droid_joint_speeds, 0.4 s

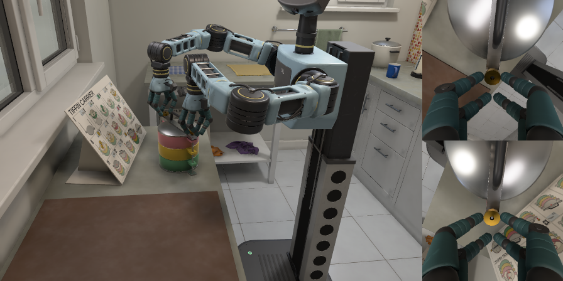R joints 107 20 -105 74 107 -85 14, 541 -83 177, 0 0 -100, 79 61 0, 25, tips 18 -22 130, 19 20 131, -19 9 128, -19 -9 128. L joints 92 39 -83 112 -85 97 -69, 418 107 178, 0 0 -100, -79 -61 0, 25, tips 18 20 130, 19 -21 131, -19 -9 127, -19 9 127. Torso joints 708. Base. Camera 441 1114 636, -7 -90 -44, -100 6 2

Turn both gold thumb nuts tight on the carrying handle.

[-0.10, -0.11, 0.12, -0.15, -0.08, -0.07, -1.94, 0.78, 0.000, 0.000, 0.000, 0.000, 0.000, 0.000, 0.000, 0.011, 0.003, 0.000, -0.011, 0.003, 0.04, -0.10, -0.05, -0.02, 0.03, -0.03, 1.99, 0.78, 0.000, 0.002, 0.000, 0.000, 0.003, 0.000, 0.000, -0.010, 0.003, 0.000, 0.010, 0.003, 0.002, 0.000, 0.000, 0.000]
